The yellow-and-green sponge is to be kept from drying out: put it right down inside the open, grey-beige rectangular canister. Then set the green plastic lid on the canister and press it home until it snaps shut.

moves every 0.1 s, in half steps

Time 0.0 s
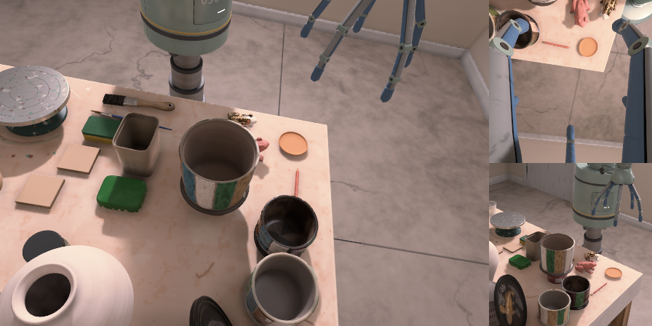C553 R561581373500600500578500563183t500400692i595469692m559581692r441581692l405469692e533499416

hold
R484504501500502500500t500506500i494502500m497495500r503495500l506502500
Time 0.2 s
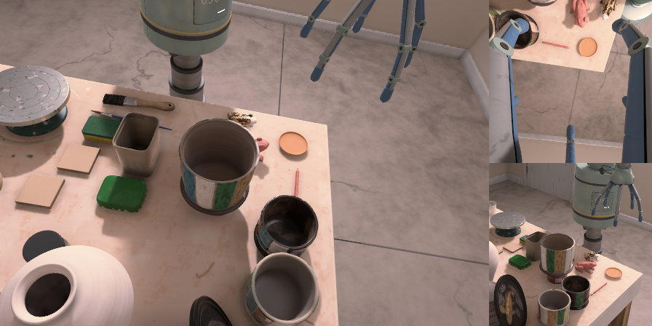C553 R561581373500600500578500563183t500400692i595469692m559581692r441581692l405469692e533499416

R458512504500504500500t500512500i489504500m493491500r507491500l511504500
R428520507500508500500t500511500i489503500m493491500r507491500l511503500
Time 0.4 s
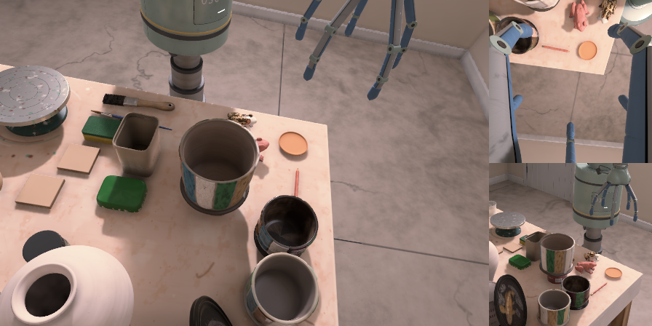C553 R555583373500600500579500561168t500410692i586472692m553573692r447573692l414472692e531496417

R406532509500510500500t500508500i490503500m494491500r506491500l510503500
R394534512500512500500t500505500i490503500m494491500r506491500l510503500
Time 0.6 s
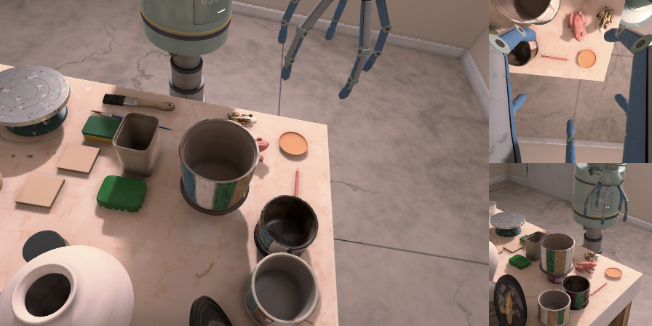C553 R548585374500600500581500559160t500414692i581474692m550569692r450569692l419474692e524492418

R388536513500516500500t500505500i490503500m494491500r506491500l510503500
R389534515500518500500t500506500i491503500m494492500r506492500l510503500
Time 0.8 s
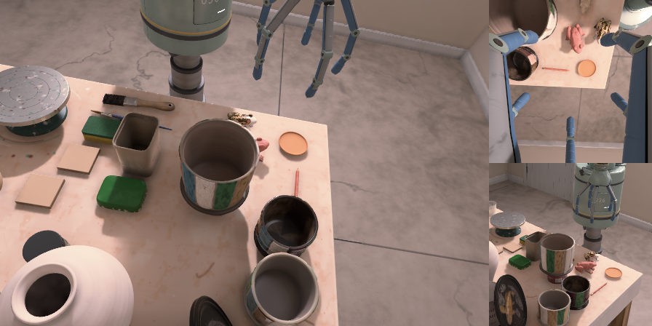C553 R536589375500600500584500554147t500417692i574476692m546563692r454563692l426476692e516489418

R390534512500518502500t500508500i496501500m498497500r502497500l504501500
R390536512500518502500t500508500i497501500m498497500r502497500l503501500
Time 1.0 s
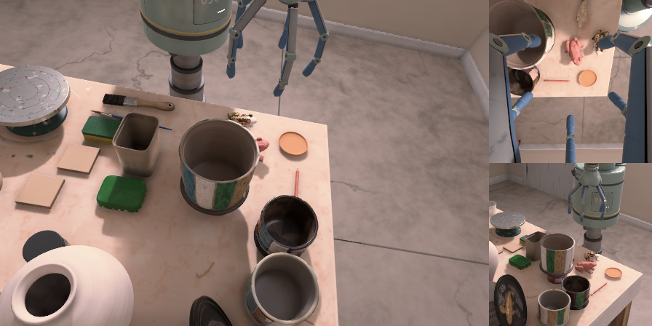C553 R525593377500600500587500548138t500422692i570477692m543559692r457559692l430477692e507488419

R392534510500520500500t500502500i491503500m495493500r505493500l509503500
R390534512500522500500t500518500i468510498m480473498r520473498l532510498
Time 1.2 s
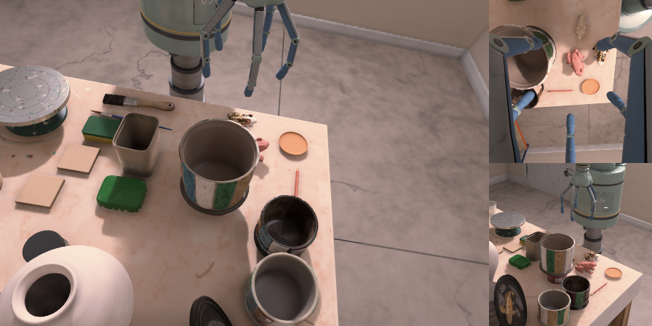C553 R514597378501600500591499542131t500426692i567478692m541557692r459557692l433478692e499488418

R388536511500522502500t500502500i501500500m501501500r499501500l498500500
R390536510500522502500i512496500
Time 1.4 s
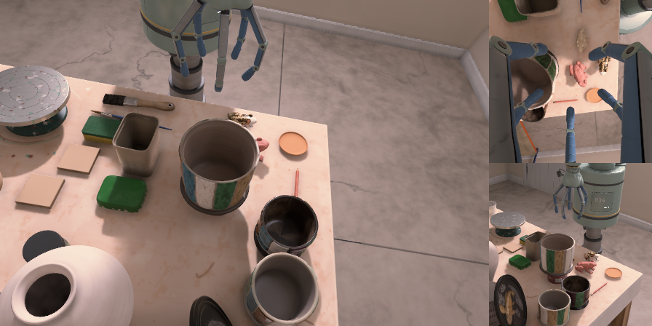C553 R502600379501600500594499535102t500436692i551483692m531543692r469543692l449483692e490488418

R390536512500522502500
R390536512500522502500
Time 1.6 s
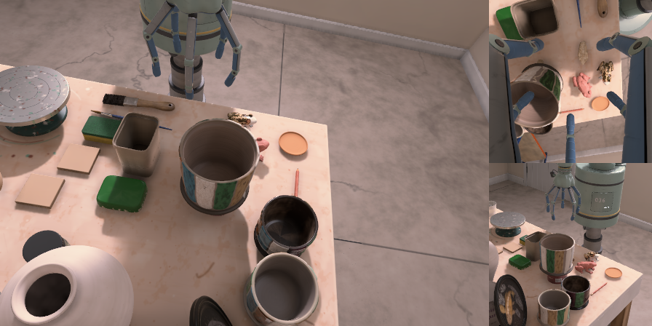C553 R490604381501600500596499527130t500428692i567478692m541557692r459557692l433478692e482490418

R390534510500522502500
R390536512500522502500
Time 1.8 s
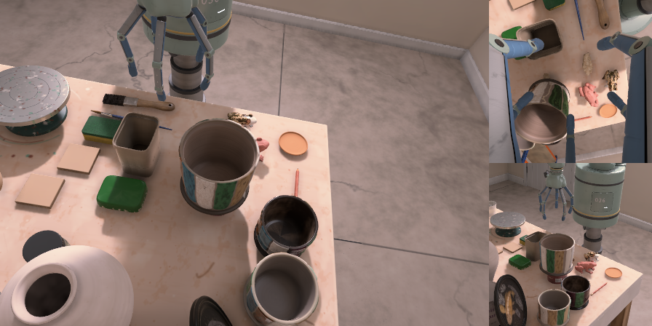C553 R479608381501600500598499519131t500428692i568478692m542558692r458558692l432478692e473492418

R390536512500520502500
R392536510500520500500
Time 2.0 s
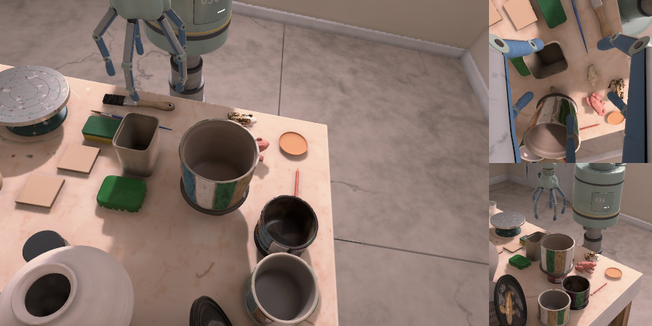C553 R465613383501600500599499510131t500428692i568478692m542558692r458558692l432478692e465494418

R390536510500518500500
R390538512498518502500
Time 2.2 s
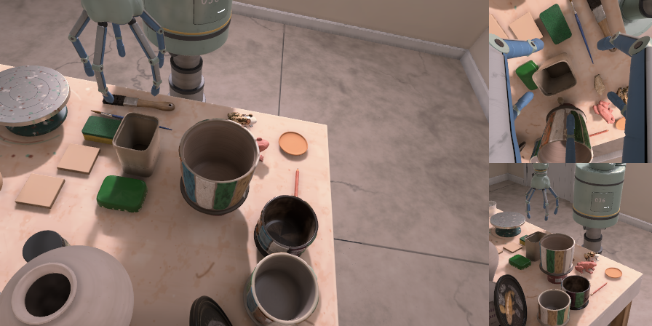C553 R453617384501600500600499503131t500428692i568478692m542558692r458558692l432478692e456497418

R392542512498516502500
R400544510500514502500
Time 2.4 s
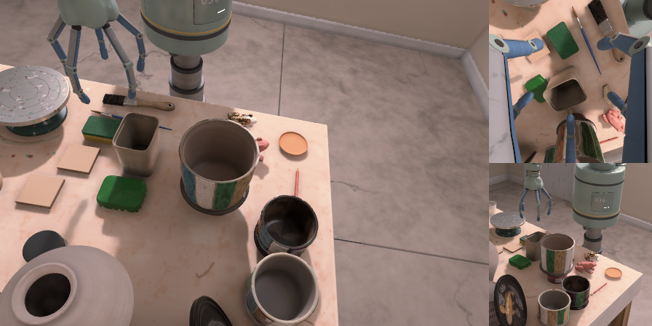C553 R442621385501600500600499498131t500428692i568478692m542558692r458558692l432478692e447501418

R408546511500512502500
R430546509500510502500
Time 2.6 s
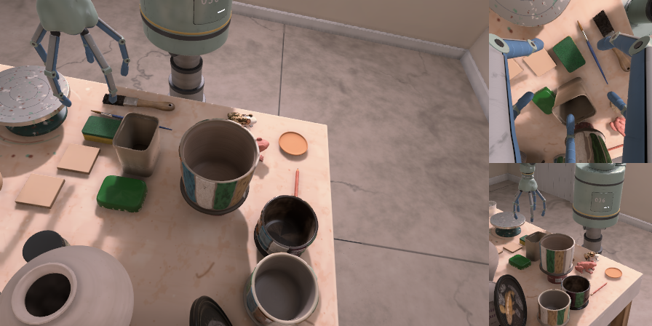C553 R435625386501600500600499494131t500428692i568478692m542558692r458558692l432478692e440506419

R454540504
R476528500498504502500
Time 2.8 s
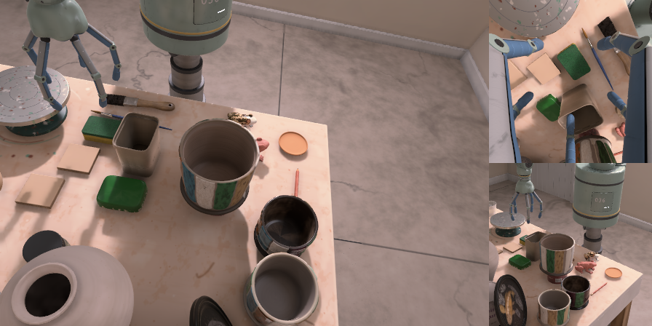C553 R429629387501600500600499492131t500428692i568478692m542558692r458558692l432478692e437510418

hold
hold
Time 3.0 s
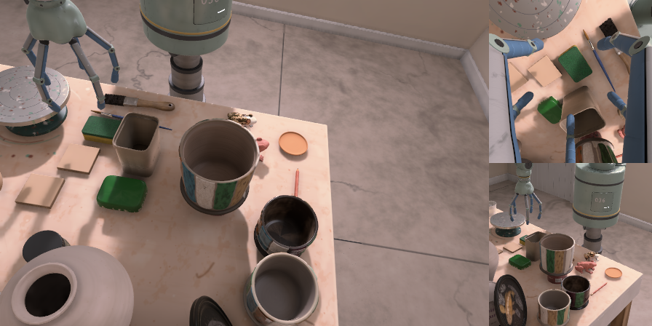C553 R428631387501600500600499491131t500428692i568478692m542558692r458558692l432478692e436511418

hold
R500500500
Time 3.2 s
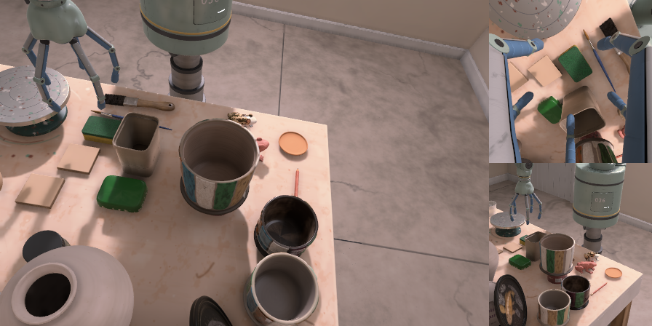C553 R428631387500600500600500491131t500428692i568478692m542558692r458558692l432478692e436511418

Rt500519500i485505500m499499500r501499500l515505500
Rt500528500i477507500l523507500
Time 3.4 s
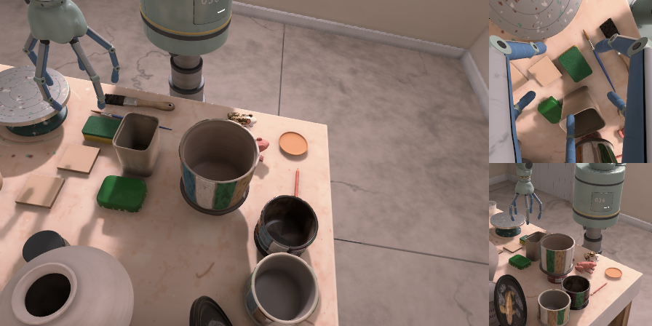C553 R428631387500600500600500491127t500434692i564479692m542558692r458558692l436479692e436511418

Rt500524501i480507500l521507500
Rt500534492
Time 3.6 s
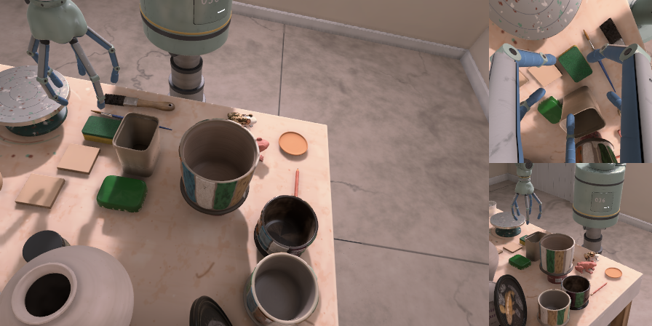C553 R428631387500600500600500491112t500454692i547485692m541557692r459557692l453485692e436511418

Rt500533490
Rt500532488
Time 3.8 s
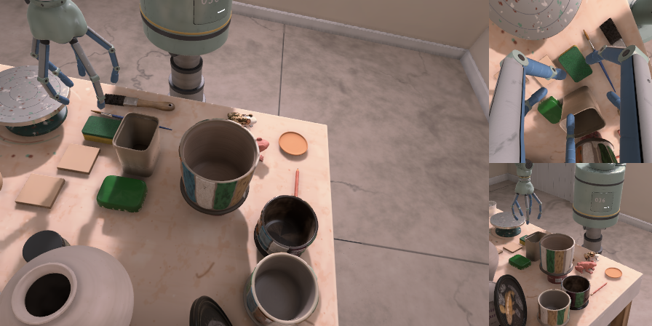C553 R428631387500600500600500491092t500484684i545486692m541557692r459557692l456486692e436511418

Rt500529484
Rt500527482
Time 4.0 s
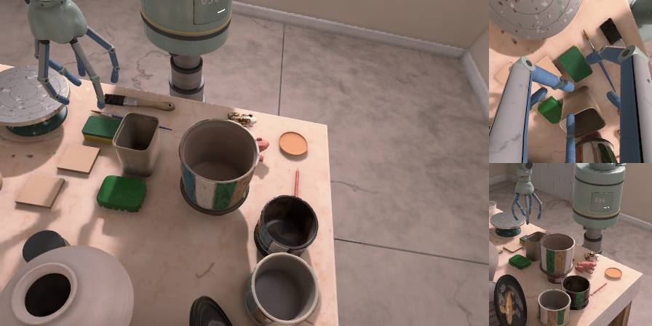C553 R428631387500600500600500491083t500499677i545486692m541557692r459557692l456486692e436511418

Rt500522484
Rt500518489
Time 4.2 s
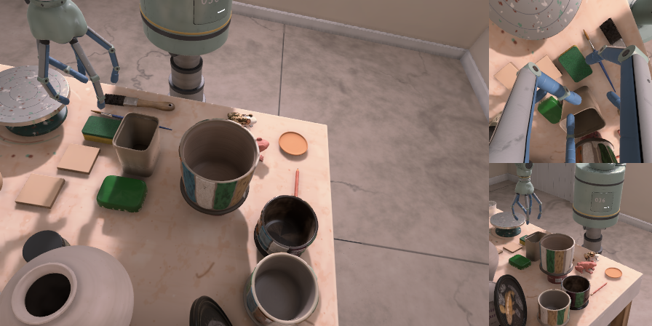C553 R428631387500600500600500491092t500516664i545486692m541557692r459557692l456486692e436511418

Rt500515491
Rt500514491
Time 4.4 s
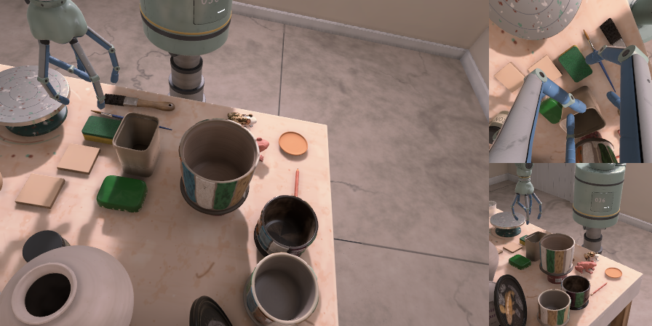C553 R428631387500600500600500491101t500529656i545486692m541557692r459557692l456486692e436511418

Rt500514491
Rt500513490
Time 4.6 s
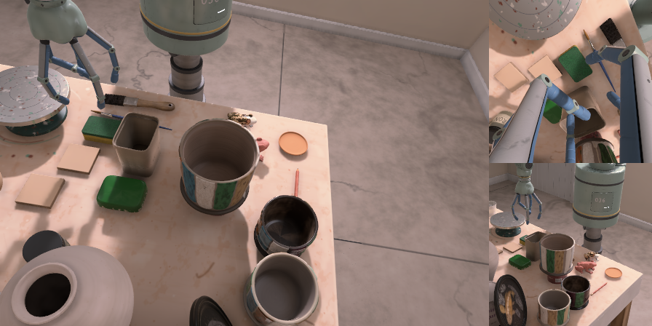C553 R428631387500600500600500491107t500539650i545486692m541557692r459557692l456486692e436511418

R498512500t500513489
R498532502t500510491
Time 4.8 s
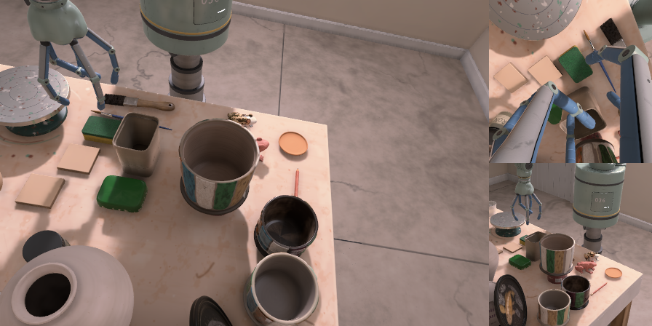C553 R428632387500600500600500491113t500546645i545486692m541557692r459557692l456486692e436511418

R499556504t500505484
R497574505500502500500t500498499
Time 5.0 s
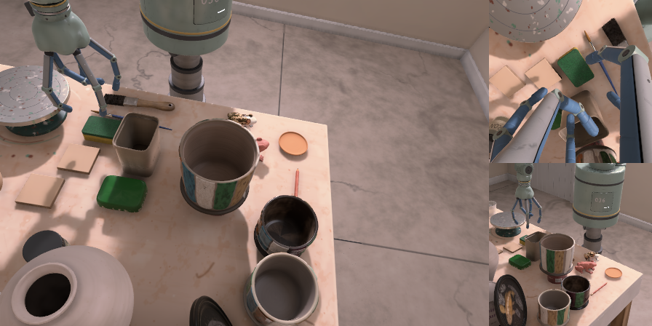C553 R428637387500600500600500491115t500551636i544486692m541557692r459557692l456486692e435516416

R497586505t500495502
R499592504t500496502
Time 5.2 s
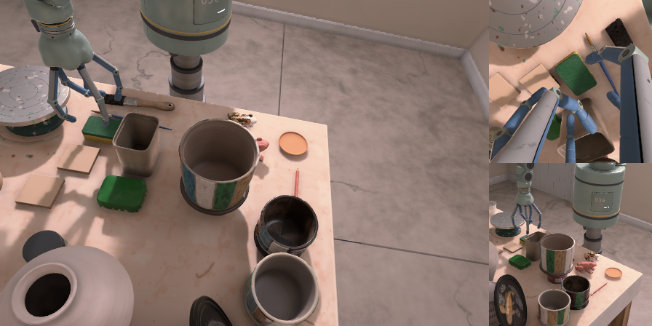C553 R427648388501600500599499490113t500547638i544486692m541557692r459557692l456486692e435523414

R500586502t500498499
R499576504t500500498
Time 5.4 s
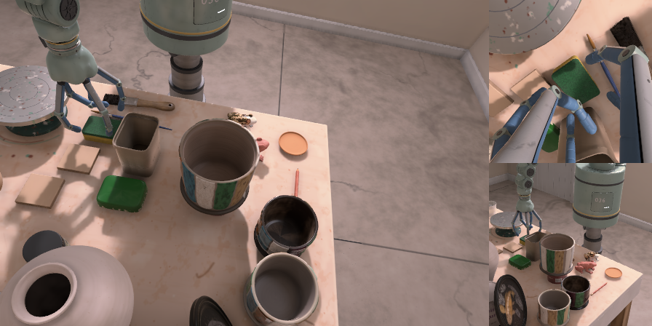C553 R427657388501600501599499490112t500546637i544486692m541557692r459557692l456486692e435531412

R498560498498500502500t500500497
R498544498
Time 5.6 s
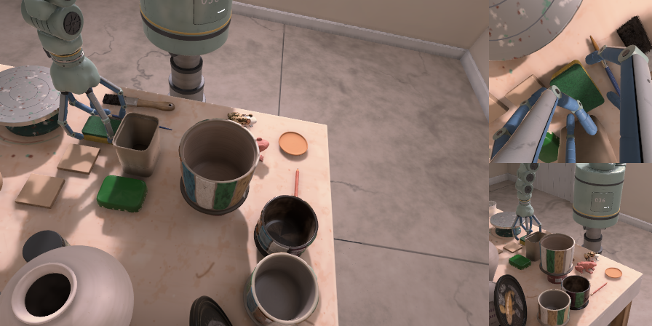C553 R427663388500600500599500490112t500546635i544486692m541557692r459557692l456486692e436537410

R500526500t500500497
Rt500500497
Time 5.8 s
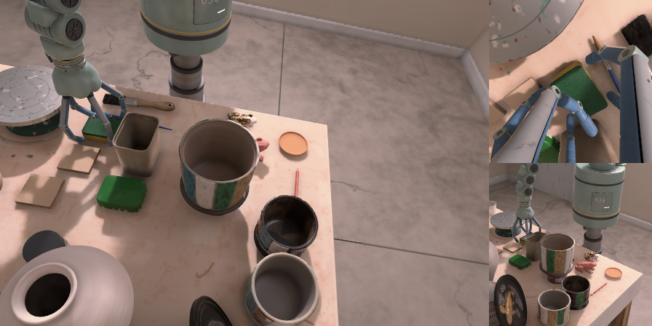C553 R427665388500600500599500490112t500546633i544486692m541557692r459557692l456486692e436540410

Rt500500497
Rt500500497
Rt500500497
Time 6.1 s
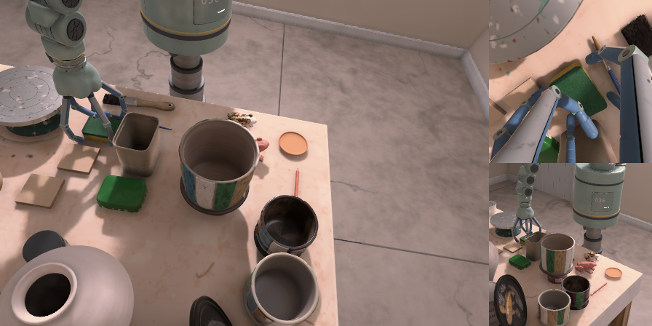C553 R427665388500600500599500490112t500546630i544486692m541557692r459557692l456486692e436540410

Rt500500497i488504500l511504500
Rt500500497
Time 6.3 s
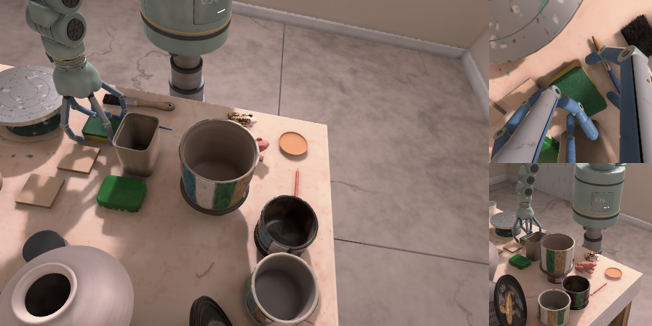C553 R427665388500600500599500490112t500546628i542487692m541557692r459557692l459487692e436540410

Rt500500497
Rt500500497
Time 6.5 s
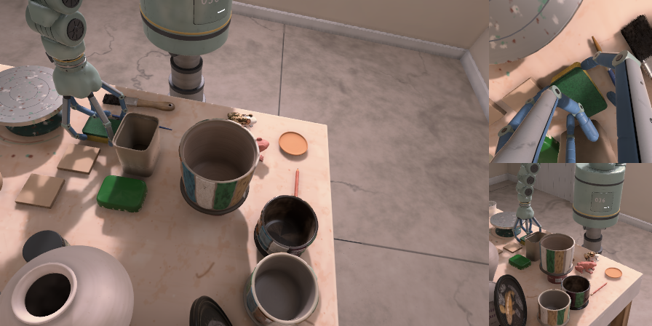C553 R427665388500600500599500490112t500546627i534489692m541557692r459557692l466489692e436540410

Rt500500497
Rt500500497
Rt500499497
Rt500499497
Rt500499497
Rt500500497
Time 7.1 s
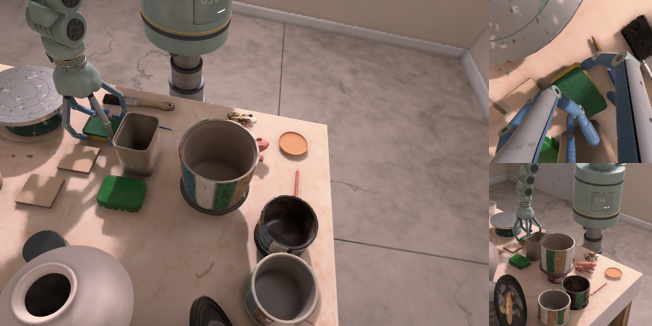C553 R427665388500600500599500490112t500545619i534489692m541557692r459557692l466489692e436540410

Rt500500497
Rt500500497
Rt500499497
Rt500499497
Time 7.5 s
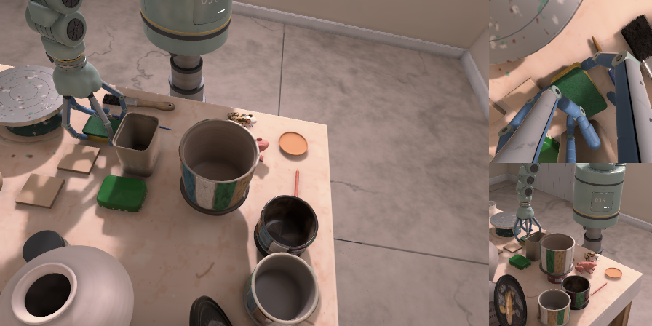C553 R427665388500600500599500490111t500545616i534489692m541557692r459557692l466489692e436540410

R500488500t500499497
R500468500t500499497
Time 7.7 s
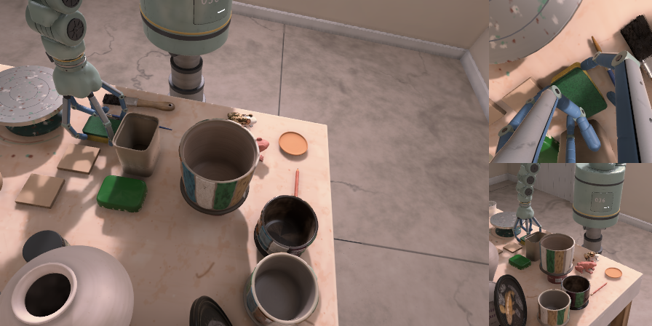C553 R427665388500600500599500490111t500544615i534489692m541557692r459557692l466489692e436539410

R500446500t500499497
R500432498
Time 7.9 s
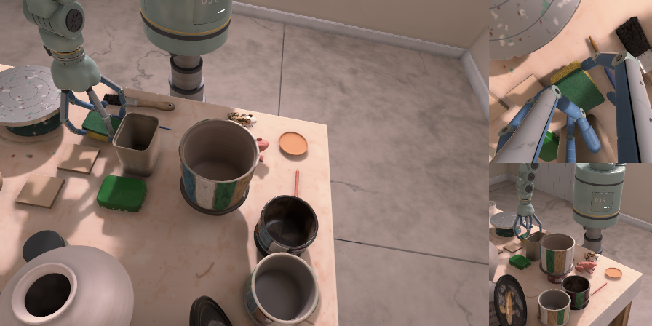C553 R427660388500600500599500490111t500543612i534489692m541557692r459557692l466489692e436534411

R498430498
R500438500
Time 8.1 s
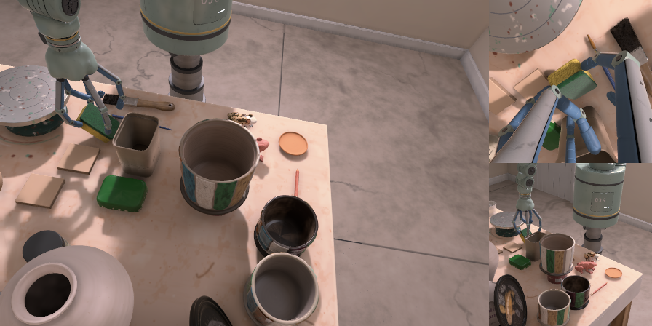C553 R427654388500600500599500490110t500543611i534489692m541557692r459557692l466489692e435528413

R504438497
R509432494
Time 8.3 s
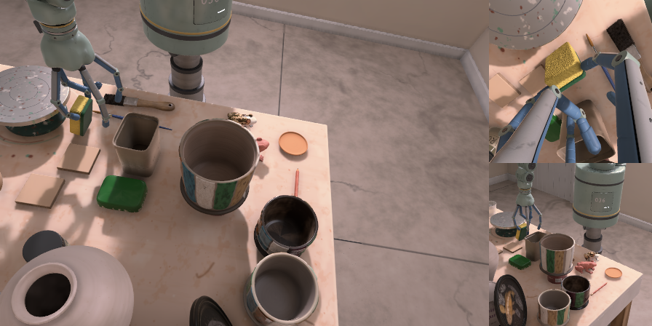C553 R427646388500600499599500490110t500543611i534489692m541557692r459557692l466489692e435522415

R523432480
R540440464
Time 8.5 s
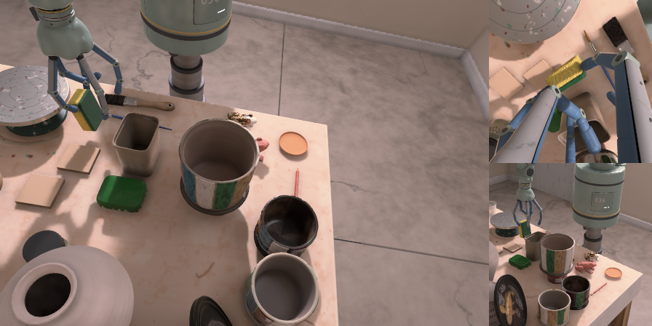C553 R429638387500600499599500490110t500543611i534489692m541557692r459557692l466489692e437516416

R558458451
R567474445
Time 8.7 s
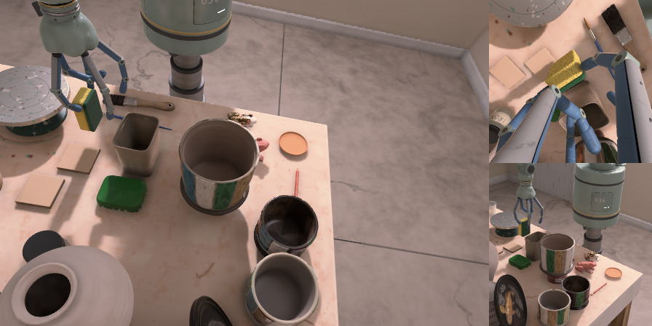C553 R435633382500600500599500490110t500543611i534489692m541557692r459557692l466489692e442513413

R569486442
R563490446t500501500
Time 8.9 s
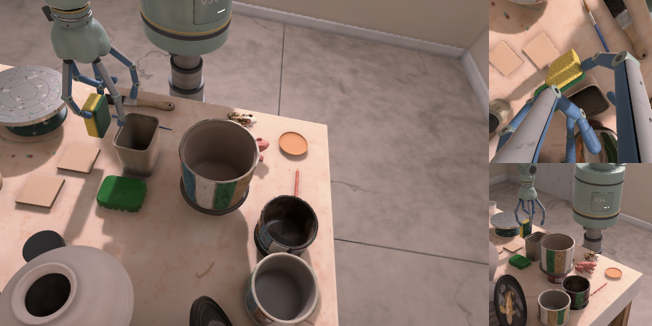C553 R442632375500600500599500490110t500543611i534489692m541557692r459557692l466489692e449513409

R546486465
R521476482
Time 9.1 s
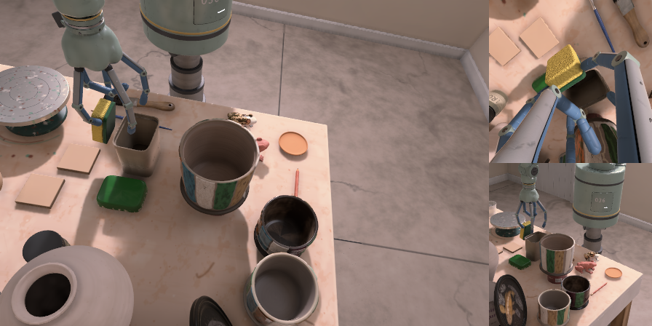C553 R447631372500600500599500490111t500544611i534489692m541557692r459557692l466489692e454514407

R503470495t500500501
R498468500
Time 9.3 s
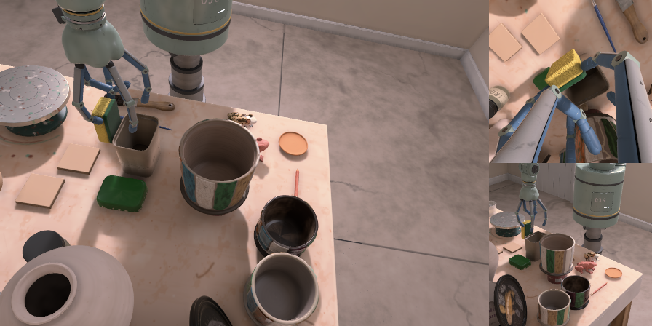C553 R448628370500600500599500490111t500544611i534489692m541557692r459557692l466489692e455511407

R500466500t500500501
R500464500
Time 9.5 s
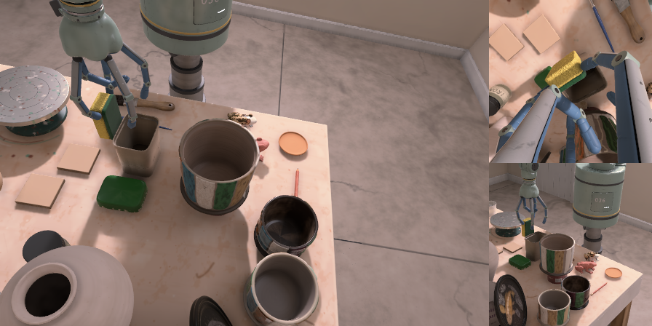C553 R448624371500600500599500490111t500544612i534489692m541557692r459557692l466489692e455509408

R506466499500496500500
R514470497500490500500
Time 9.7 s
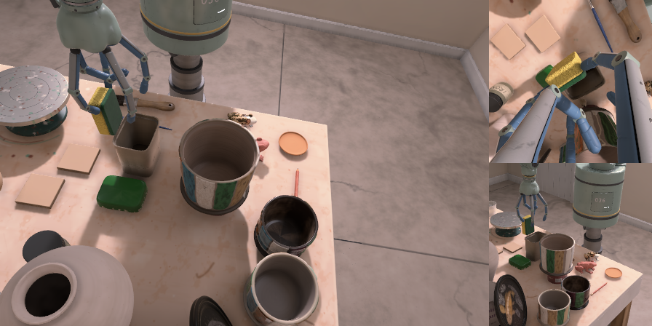C553 R448621371500600500600500490111t500544612i534489692m541557692r459557692l466489692e455506409

R528476499500484500500t500501501
R538484499500480500500
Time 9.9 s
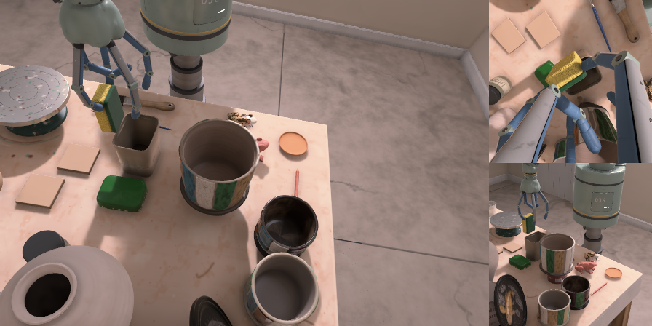C553 R451617370500600499600500496111t500544613i534489692m541557692r459557692l466489692e457504410

R545490500502478500500
R546494497502478500500t500501501
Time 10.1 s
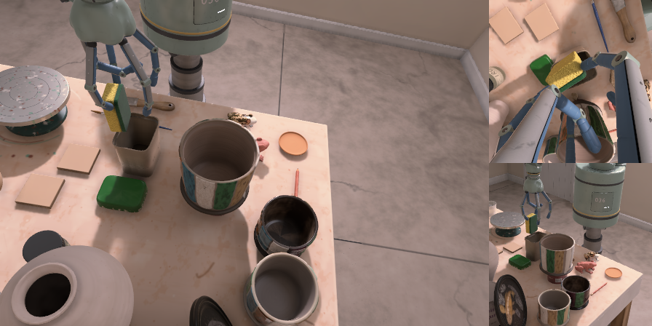C553 R455616370500600499600500502112t500545613i534489692m541557692r459557692l466489692e460503410

R542496498500478500500
R531498500500480500500
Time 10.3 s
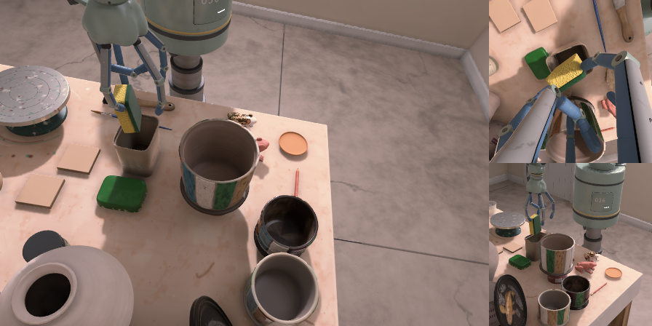C553 R460616370499600500599501512112t500546614i534489692m541557692r459557692l466489692e463502409

R518500501500488498500t500501501
hold
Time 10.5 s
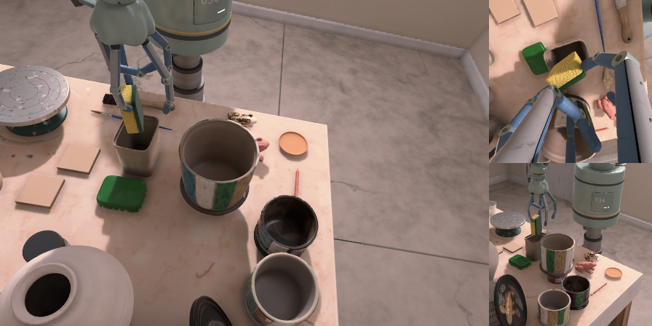C553 R463616370500600500598500517112t500546614i534489692m541557692r459557692l466489692e464502409

hold
Rt500500502
